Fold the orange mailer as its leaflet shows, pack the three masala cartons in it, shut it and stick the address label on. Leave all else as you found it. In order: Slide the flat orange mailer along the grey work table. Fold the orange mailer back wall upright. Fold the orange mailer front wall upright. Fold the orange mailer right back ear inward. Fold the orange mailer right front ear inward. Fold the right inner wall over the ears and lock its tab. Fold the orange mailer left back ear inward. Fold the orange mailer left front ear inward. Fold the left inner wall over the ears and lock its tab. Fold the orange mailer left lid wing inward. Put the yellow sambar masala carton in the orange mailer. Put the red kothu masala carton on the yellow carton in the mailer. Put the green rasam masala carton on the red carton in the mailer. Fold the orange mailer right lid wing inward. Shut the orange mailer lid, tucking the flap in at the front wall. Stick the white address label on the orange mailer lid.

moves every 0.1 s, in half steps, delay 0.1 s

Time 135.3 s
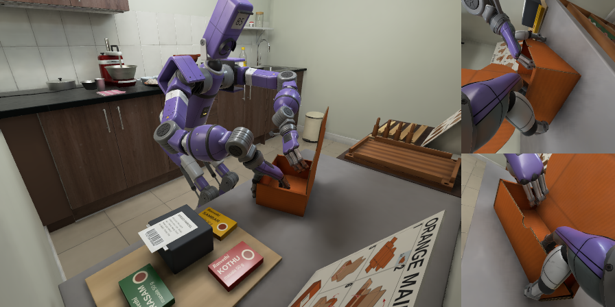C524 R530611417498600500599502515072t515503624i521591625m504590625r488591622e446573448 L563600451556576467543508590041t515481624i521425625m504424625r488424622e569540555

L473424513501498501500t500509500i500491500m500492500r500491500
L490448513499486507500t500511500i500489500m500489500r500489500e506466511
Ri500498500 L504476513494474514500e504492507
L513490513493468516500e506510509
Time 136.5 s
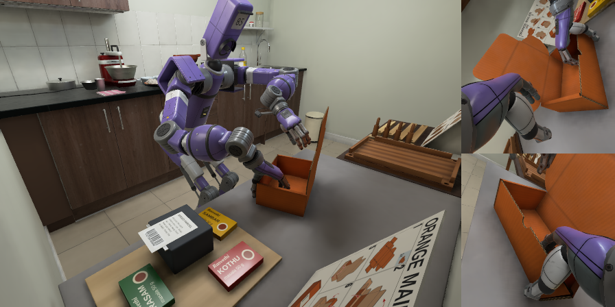C524 R529611417498600500599502515071t515503624i521590625m504590625r488591622e446573448 L563583461545588488481523595062t515492624i521415625m504414625r488414622e570537558

L511492509497468517500
Ri500499500m497519500 L513490507497468517500
L511490509497468520500
Rm497520501 L513490510497468517500
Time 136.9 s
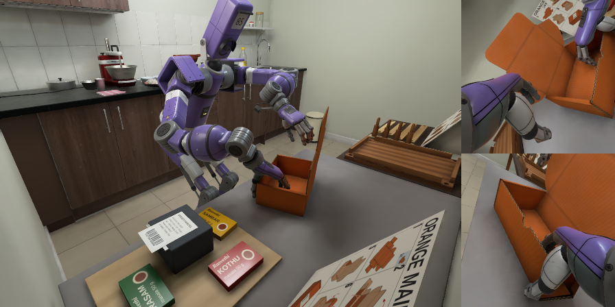C524 R529611417498600500599502515072t515503624i521590625m504590625r488591622e446573448 L564581464535594495456521587062t515492624i521415625m504414625r488414622e570537556

Ri500500501 L514488509497468517500
L514488509498468518500e496490493
Rm498518501 L515488510497468520500
L517484511497468520500
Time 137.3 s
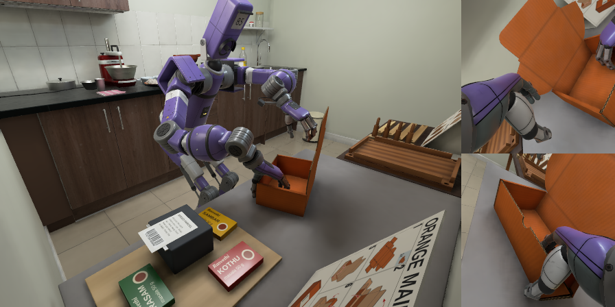C524 R529611417498600500599502515073t515503624i521590626m504592625r488591622e446573448 L566578467524597499436517575062t515492624i521415625m504414625r488414622e569537555

Rm498516500 L520486511498468518500
Ri500500499 L520484511498470518500
Ri499501499m499514500 L521484513497470520500
Rm499513501 L523484514497468520500
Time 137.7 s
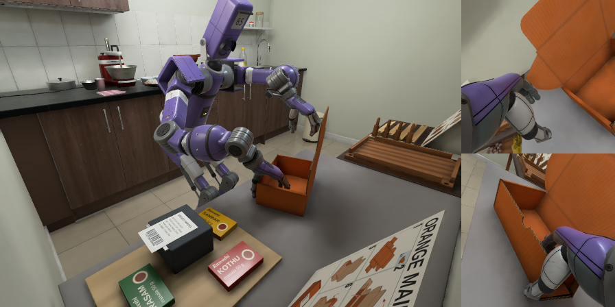C524 R529611416498600500599502515074t515503624i521590625m503595625r488591622e446573448 L569574471508600501417506555062t515492624i521415625m504414625r488414622e569536555

Rm499512502 L525486511498470518500
Rm499511502 L541498493501482516500
Rm499510502 L557514475504494510500e490496482
R500530503i501500500 L564524465504500507500e486498477
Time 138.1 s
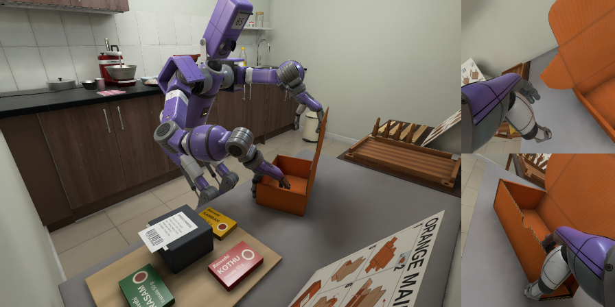C524 R530611416498600499599502515074t514503624i520591625m504594625r488591622e446573448 L577573470496600502410496543062t515492624i521415625m504414625r488414622e568536554

Rm499510502 L558522459504500507500
Rt501500500m499509502 L526520446504500510500
Rm499509502 L489518438504500510500e447492435
Rm499508502 L482512456
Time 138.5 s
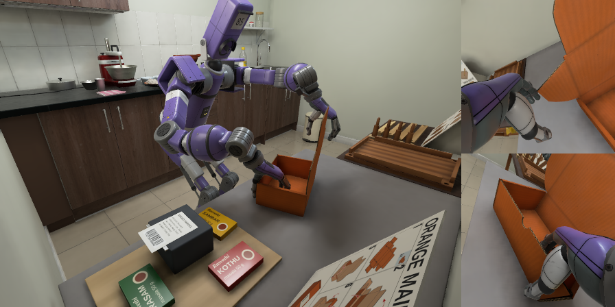C524 R530611417498600499599502515074t515503624i521590625m504593625r488591622e446573448 L583576462489599505410488542062t515492624i521414625m504414625r488414622e563536547

Rm500508502
L504504496500502500500
Rm500507502
Rm500507502 L501502496500500500500
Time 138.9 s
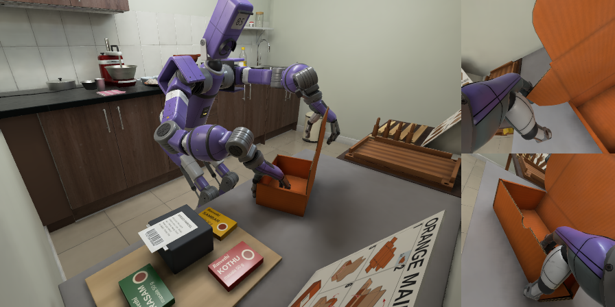C524 R530611417499600499599502515074t515503624i521590625m504593625r488591622e446573448 L581577458488599506411487543062t515492624i521414625m504414625r488414622e558535541

Rm500506502 L496502499
L463500514501500501500
Rt499500501m500505503 L429502525501500504500
L421506519501500504500
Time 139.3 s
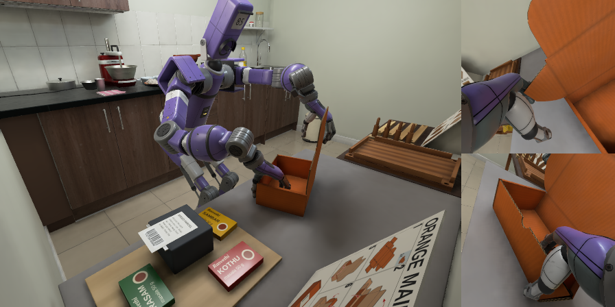C524 R530611416499600499599501515074t515503624i521590625m504593625r488591622e446573448 L573577461487599506410486542063t515492624i521413625m504414625r488414622e561535544

Rm500505503 L428510507e500502500
Rm500505502 L434508492500502497500i500504500e492498491
Rt500502500i500497500m500501500r500496500 L442506481496504490500e485496482
Rt500507500i500494500m500498500r500495500 L451504470490506482500i500506500e482488481
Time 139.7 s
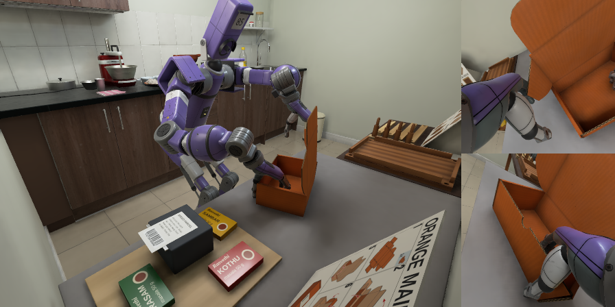C524 R530611417499600499599501515074t515502625i521590625m504593625r488590622e446573448 L559578461491599504410490543064t515492624i520412625m504414625r488414622e560536543

Rt501512500i499492500m500496500 L458502463486506472500
Rt501509500i500494501m500497501 L472500463487506473500i501503500
Rt500503500i500496501m500498501 L483502466489504477500
Rt500498500i500497501m501499501 L489504469489504477500
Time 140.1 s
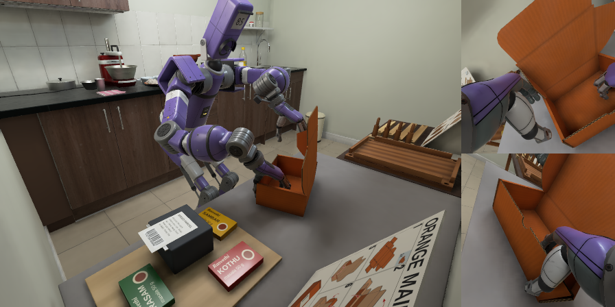C524 R530611417499600500599501515066t516509625i521589625m503592624r488586622e446573448 L553578454509599495412511546061t515492624i521417625m504414625r488414622e555534538

R496530501t500497500i500498500 L489504469489504480500i501500501
Rt500496500i500499500m501500501 L496506467490502482500i501499501
Rt500497500 L503506466490502482500
Rt499497500 L507506468490504482500i501499500e485520487
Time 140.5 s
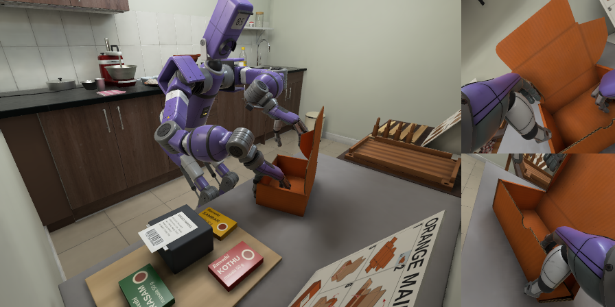C524 R530611417499600500599501515071t516505625i521589625m504592624r488586622e446573448 L552578447523596487415527546062t515492624i521416626m504414625r488414622e551535534

L509506469490504482500i501498500e486532489
Ri500500501 L514508472490508482500e496526499
Rt500499500 L517508477490514484500i500498499e510524510
L499506499496512493500i500498499e514522511
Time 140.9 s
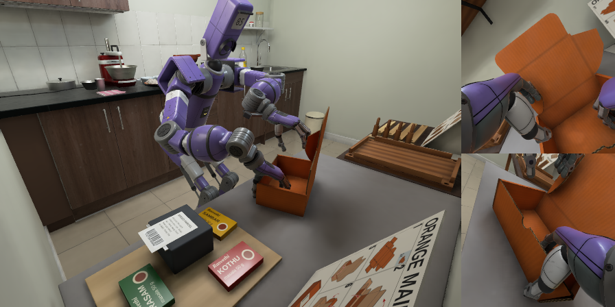C524 R530611417499600500599501515073t515502625i521589625m504592625r488586622e446573448 L555579442535591478423541549062t515492624i521416626m504414625r488414622e550541534

L473502521501506501500i500497499
Rt500502500i500499500 L464492541506506509500
Rt500503500i500498500m500499501 L470480552511510514500e535480530
Rt500504500 L471474556514514517500i500500501e538472533
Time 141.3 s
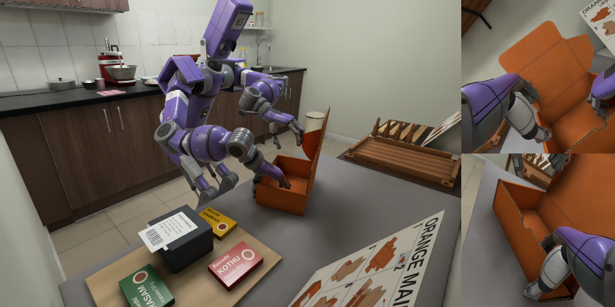C524 R530611417499600500599501515072t515503625i521589625m504592624r488586622e446573448 L548577450529593479424536555063t515492624i521413625m504414625r488414622e555541538

Rt500502500 L473476555514512517500i500501501e534476531
Rt499500500i500499500 L483486534508508511500
Rm501500501
Rt500498500 L501500499
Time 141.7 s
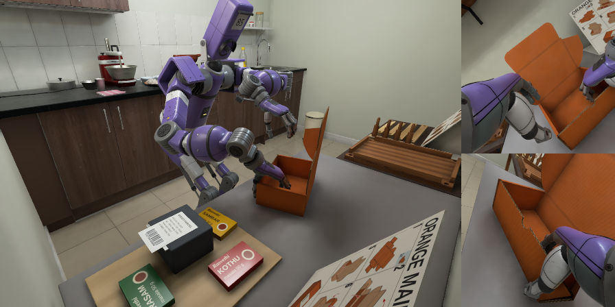C524 R530611417499600500599501515071t515504624i521589625m504592624r488586622e446573448 L544574458521596482426527561063t515492624i521414626m504414625r488414622e560538543

Ri500500501
hold
Rt500499500
R494506503m500500501
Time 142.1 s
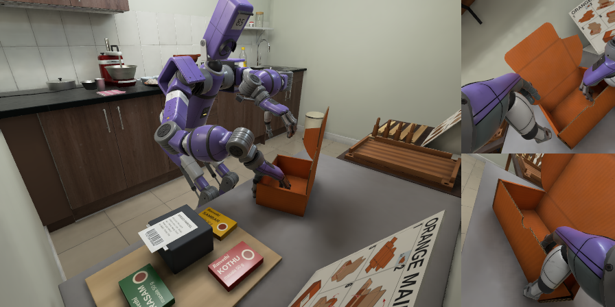C524 R530611417499600500599501515073t516502624i521589625m504592625r488586622e446573448 L544573458520596483426527561063t515492624i521414626m504414625r488414622e560538543

R494466503i500502500m500501501r500503500
R494428506t500498500i500503500r500506500
R490410507r500507500
R486418508i500503500
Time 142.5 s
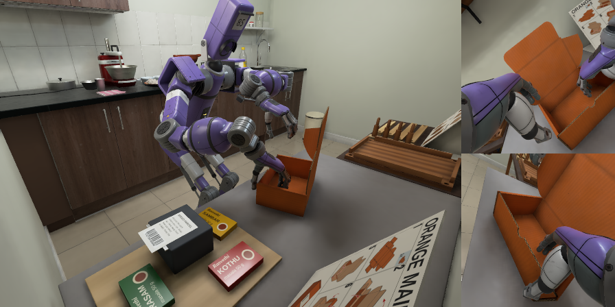C524 R529601418494600500599506515076t515501624i521591626m504593626r488590622e447570446 L544573457520596483426527561063t515492624i521414626m504414625r488414622e560538543

R486422506 L500502500
R490440507
R496474504
hold
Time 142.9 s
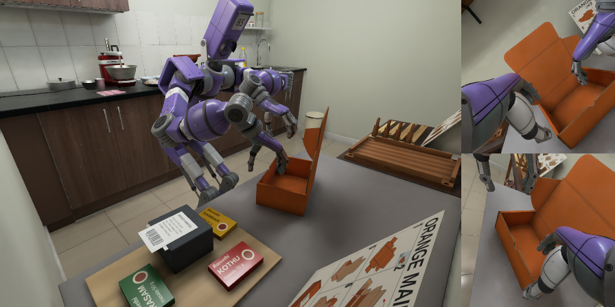C524 R526587419494600500599506515078t515500624i521593626m504593626r488593622e446564444 L544574457520596483426527561063t515492624i521414626m504414625r488414622e560538543

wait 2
R500500500
Rt500499500i500502499
Rt500490499i500512496m500507498r500503499
Rt500477494i500522491m500514496r500513497
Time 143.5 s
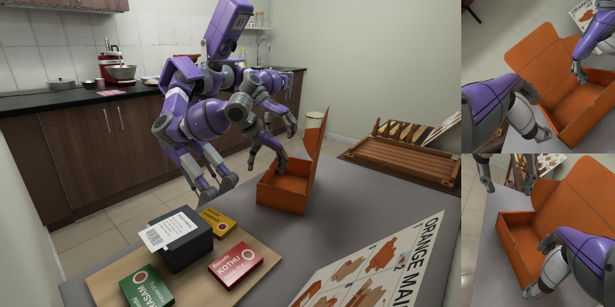C524 R526587419494600500599506515083t515498624i521597624m504594625r488594621e446564444 L544574457520596483426527561063t515492624i521414626m504414625r488414622e560538543

Rt501471487i500531484m500525490r500523492
Rt500475485i500522488m500526488r500527489
Rt499485488i500515490m500523487r500524487
Rt499493492m500512492
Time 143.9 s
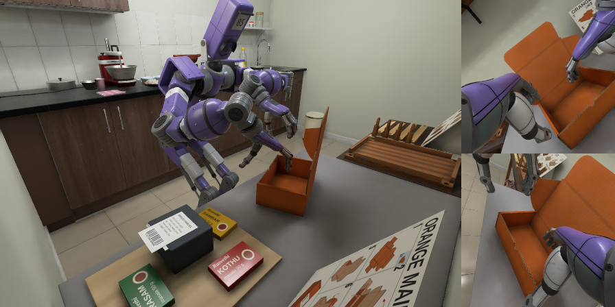C524 R526587419494600500599506515096t515467610i521626610m504624613r487623611e446564444 L544574457520596483426527561063t515492624i521414626m504414625r488414622e560538543

Rm500506495r500508494
hold
R503500511500508500500t500504504i500495504m501496504r500495504 L523502506503494500500
R508500534499524499500t500504505r500495504 L565504517503484497500
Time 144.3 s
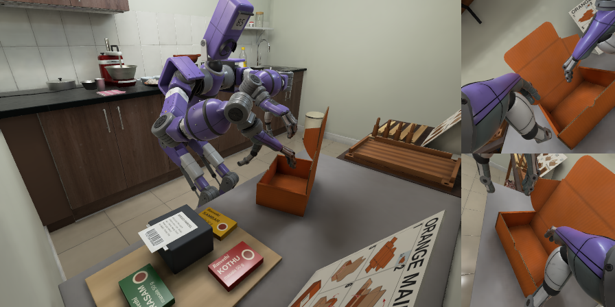C524 R527587420494600500599506513096t515465607i521629608m504629609r487630606e446565444 L546574458521596484425526560063t515492624i521414626m504414625r488414622e560538543

R519502554499534499500i500495504r500495504 L596506529503476497500
R528502565499538499500t500503503i500496504m500495504r500495504 L602506535503474497500e525498531
R531502574499540499500t500503502i500496503m500495504 L600506539503472497500e524494533
R526500581499538499500t500503502i500496503 L597506542504474496500
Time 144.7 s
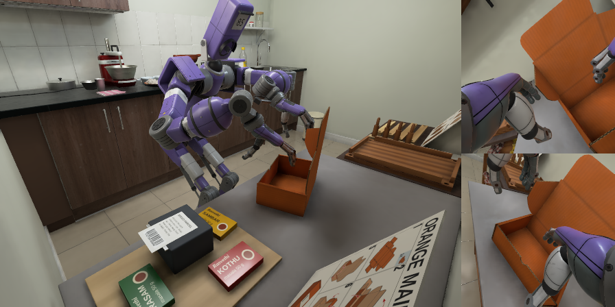C524 R531587431495600500599505489096t515469612i521623613m504623614r487623611e443567445 L564575464525596490416527548063t515492624i521414626m504414625r488414622e564538548

R515494586500536497500t500503502 L594506545506474497500
R502488591500538497500i500501500 L596506552506474497500
R497486571500530497500t500502501i500498501m500498501 L593504554503474497500e522496537
R498492535500516497500t500501500i500499501m499500500 L590504557503474497500
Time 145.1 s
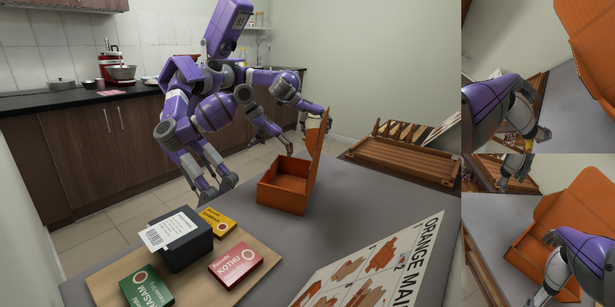C524 R533585449497600500593503462096t515473614i521621615m504620617r488621612e446570447 L585576475528596498409527532063t515492624i521414626m504414625r488414622e569538555

Rt500502501i500497501m500499500 L584502560506474497500
Rt500500501i500501500m500501499 L583504564506474497500
Rt500499500i500501500m500501500 L583504570504474499500e517496534
R500500500 L579502571503474497500e515494535
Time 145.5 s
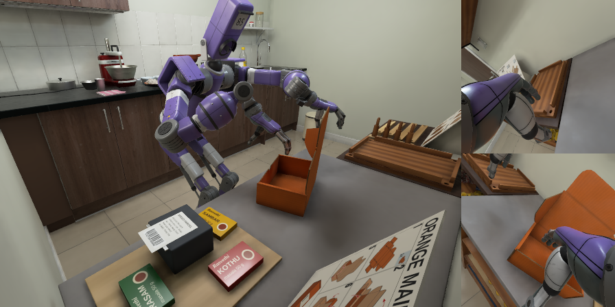C524 R533585451498600501591502459096t515474615i521620615m504620616r487621612e447571447 L606577490529596508405528512063t515492624i521414626m504414625r488414622e574538566

Rt500500499 L574500573503474497500e514498537
L572502575504474499500e512500535
L569502578506474497500e511500537
L566502584506474497500e511500540
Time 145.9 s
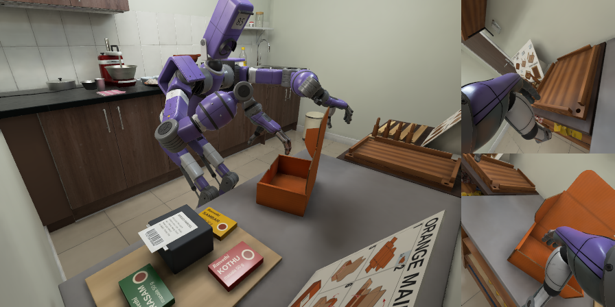C524 R533585451498600501591502459096t515474614i521620616m504621617r487621612e447571447 L622577507528595516405529494063t515492624i521414626m504414625r488414622e577538574

L563500587504474499500e511500537
L560500590504474499500e510498538
R500500500 L557500592504474499500e508498540
L552500592504474499500e507500538
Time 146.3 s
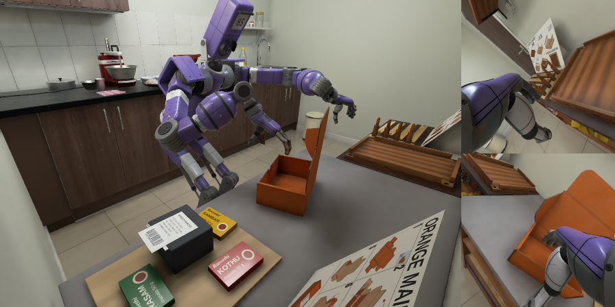C524 R533585451498600501591502459096t515474614i521620616m504621617r487621612e447571447 L633577524525594523407530479063t515492624i521414626m504414625r488414622e579538580

L549502595504474499500e505502540
L545502596504474499500e504500541
L540500598504474499500
L536498599504474499500
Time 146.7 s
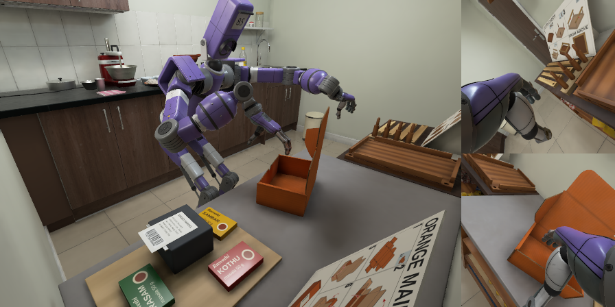C524 R533585451498600501591503459096t515474614i521620616m504621617r487621612e447571447 L644577548520593531414532460063t515492624i521414626m504414625r488414622e580538591

L532500603506474500500
L526500603504474501500
L523500603503474500500e500496540
L520500606504474499500e498494541
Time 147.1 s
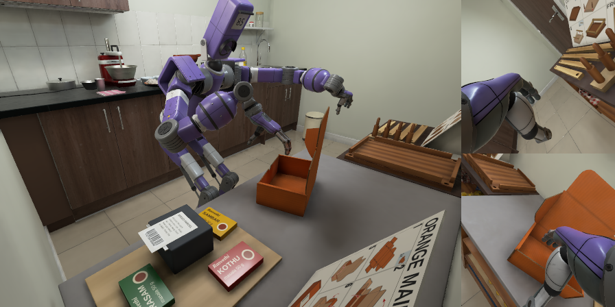C524 R533585451498600501591502459096t515474614i521620616m504621617r487621612e447571447 L650577571513592537423533445063t515492624i521414626m504414625r488414622e580538600

L516498605506474500500
L511498605504474501500
L506500609503474500500
L502500607503474500500
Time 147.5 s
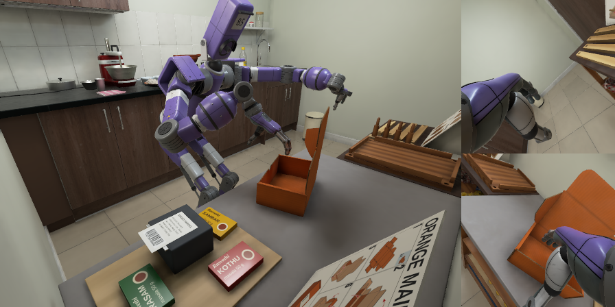C524 R533585451498600501591502459096t515474614i521620616m504621617r487621612e447571447 L652577591506591541434534433063t515492624i521414626m504414625r488414622e579538607

L498500609506472500500
L494500605506474500500e491496537
L494500582504480501500
L497498540501490501500
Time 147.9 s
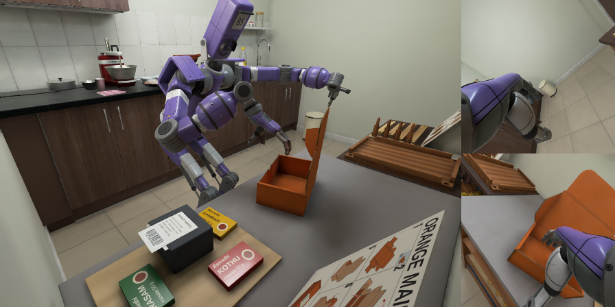C524 R533585451498600501591502459096t515474614i521620616m504621617r487621612e447571447 L651577614498590544448536423063t515492624i521414626m504414625r488414622e577538616

L499500510
hold
hold
hold
hold
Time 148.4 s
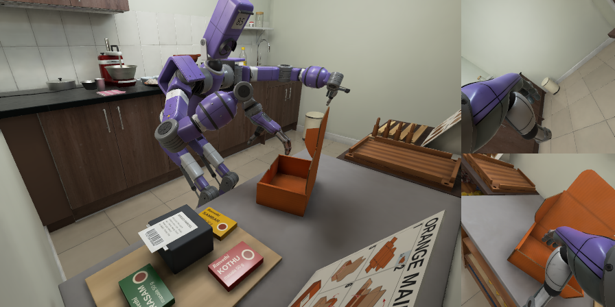C524 R533585451498600501591503459096t515474614i521620616m504621617r487621612e447571447 L651577616496590544449536422063t515492624i521414626m504414625r488414622e577538617

L499498501
hold
L499498501
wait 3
B501498498
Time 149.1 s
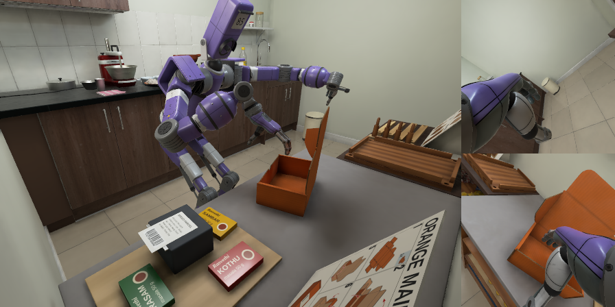C524 R533585451498600501591502459096t515474614i521620616m504621617r487621612e447571447 L650577617496590544449536422063t515492624i521414626m504414625r488414622e577538618

B504493494
B508487490
B511481486
B514476482
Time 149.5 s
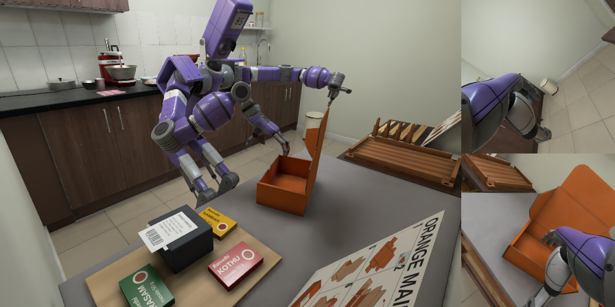C524 R529585444498600501590502456096t515474614i521620616m504621617r487621612e443571442 L651577606497590544447536423063t515492624i521414626m504414625r488414622e578538609

B516471478
B518469476
B519466474
B520464473
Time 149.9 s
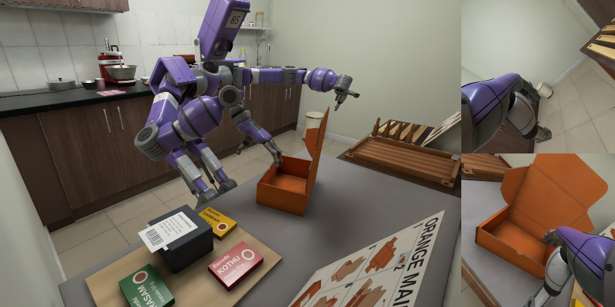C524 R518585424498600501587502450096t515474614i521620616m504621617r487621612e432571428 L651577577500590544442536427063t515492624i521414626m504414625r488414622e578538585

B521463472
B521464472
B520465473
B519467475
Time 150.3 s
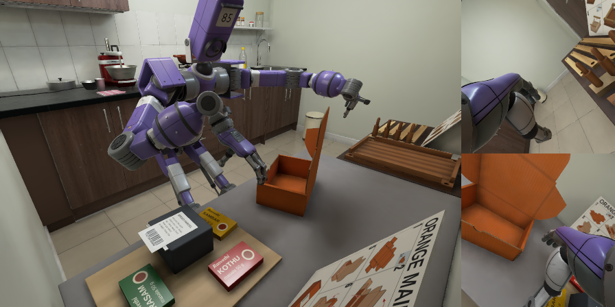C524 R503585401498600501582502443096t515474614i521620616m504621617r487621612e418571412 L649577542504590544436536432063t515492624i521414626m504414625r488414622e577538556

B517469477
B516472478
B513477482
B510482486
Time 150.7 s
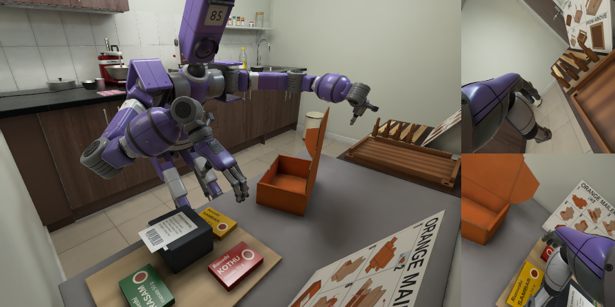C524 R491585384498600502578503438096t514474614i521620616m504621617r487621612e406571401 L645576515507589544432537437063t515492624i521414626m504414625r488414622e574538535

B508487490
B505493494
hold
hold
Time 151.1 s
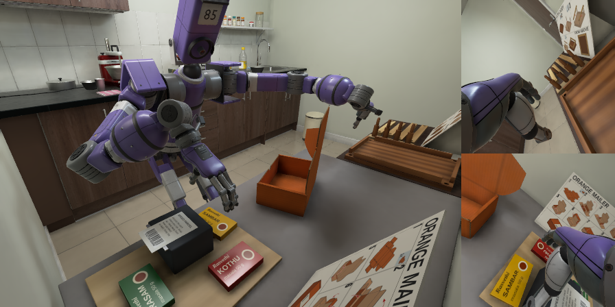C524 R487585379498600502577503436096t514474614i521620616m504621617r487621612e402571398 L643577507508589544430536438063t515492624i521414626m504414625r488414622e573538528

hold
hold
hold
L499510456497512500500
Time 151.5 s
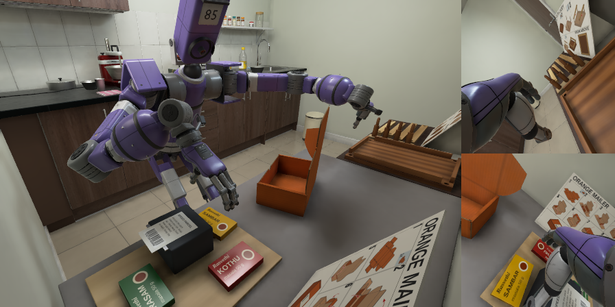C524 R487585380498600501577503436096t514474614i521620616m504621617r487621612e403571398 L644577508508590544431536438063t515492624i521414626m504414625r488414622e573538529

L496520414496526501500
L492524395496530501500
L488524397494530500500
L484524401494530500500
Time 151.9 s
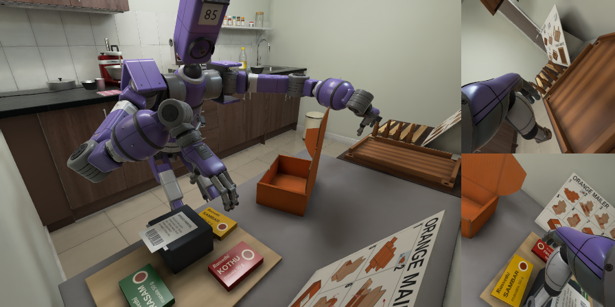C524 R487585379498600501577503436096t514474614i521620616m504621617r487621612e403571398 L642581488515591538419534452063t515492624i521414626m504414625r488414622e573540520

L480524399494530500500e495506463
L475524401493530501500e495504466
L472522406493528501500e495506466
L482516445496516501500
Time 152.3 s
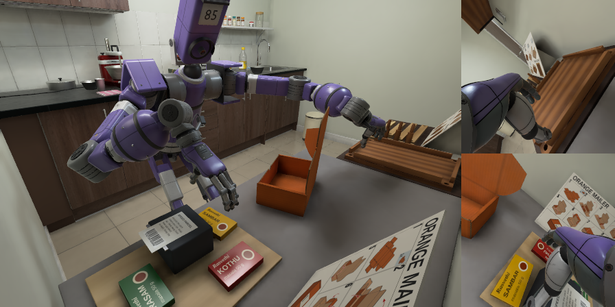C524 R487585379498600501577503436096t514474614i521620616m504621617r488621612e403571398 L638586466522593530410532469063t515492624i521414626m504414625r488414622e571541512

hold
hold
hold
hold
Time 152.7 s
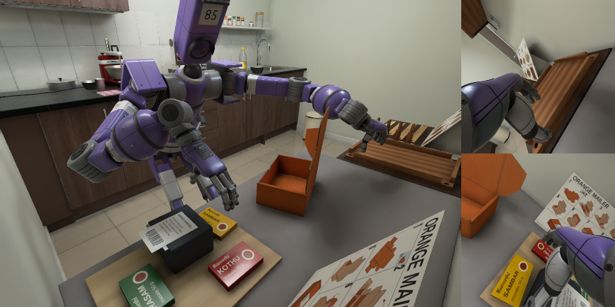C524 R487585380498600501577502436096t514474614i521620616m504621617r487621612e403571398 L637587464523593529410531471063t515492624i521414626m504414625r488414622e571542511

hold
hold
L501500501
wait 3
R501532504
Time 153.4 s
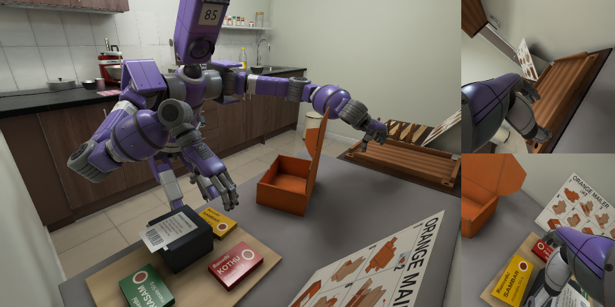C524 R487585380498600501577503436096t514474614i521620616m504621617r487621612e403571398 L637587464523593529410531471063t515492624i521414626m504414625r488414622e571542511

R503562509
R503578511
R503572509
R501566507
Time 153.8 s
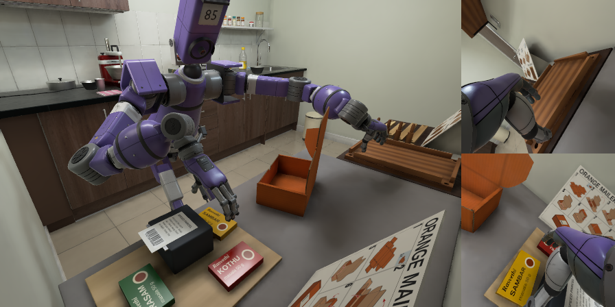C524 R487597381498600502577503436096t514474614i521620616m504621617r488621612e399577402 L637587464523593529410531471063t515492624i521414626m504414625r488414622e571542511

R503558506
R501542504
R500528500
R500514500
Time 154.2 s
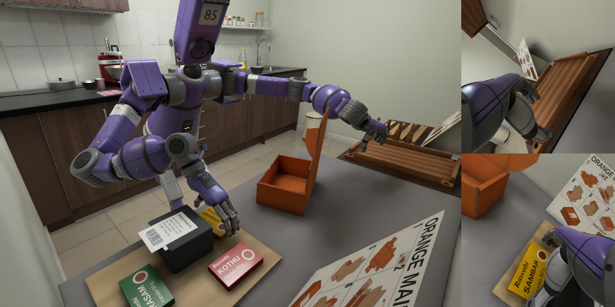C524 R488608382498600501577503436096t514474614i521620616m504621617r488621612e398580405 L637587464523593529410531471063t515492624i521414626m504414625r488414622e571542511

hold
hold
Rt501502502i500495503m500496502r500498502
Rt501508505i500490506m500491506r500492506
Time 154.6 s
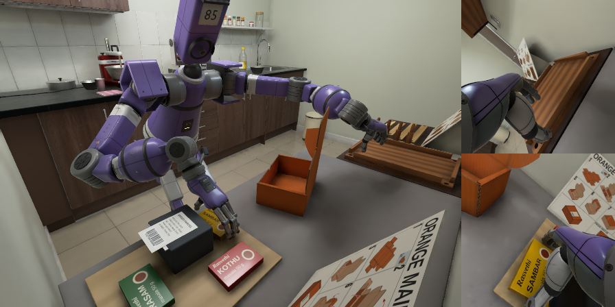C524 R488609382498600501577503436096t515474615i521619616m504620617r488621613e397581405 L637587464523593529410531471063t515492624i521414626m504414625r488414622e571542511

Rt500511507i500486508m500487508r500488508
Rt500510506i500488507m500488507r500487507
Ri500494503m500494503r500493503
Rt500499500i500501499m500494501r500495502
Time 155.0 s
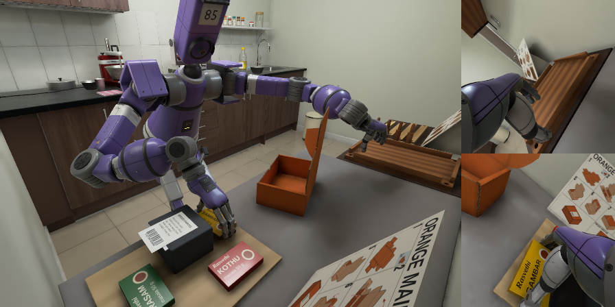C524 R488609382498600501577502436096t515483621i521608623m504607625r488608621e398580405 L637587464523593529410531471063t515492624i521414626m504414625r488414622e571542511

Rt500510503i500496501m500499500r500494501
Rt500517505i500493502m500497500
Rt500523506i500491503m500497501r500497500
Rm500496500r500497501
hold
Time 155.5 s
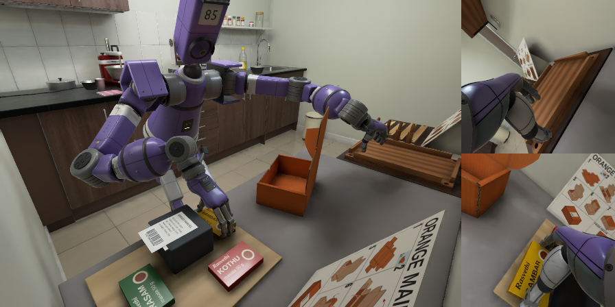C524 R488609382498600501577502436096t515484622i521606624m504605625r488604622e397580405 L637587464523593529410531471063t515492624i521414626m504414625r488414622e571542511

Rr500496501
Rr500497501
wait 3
R499490499
R499472499
R501446499
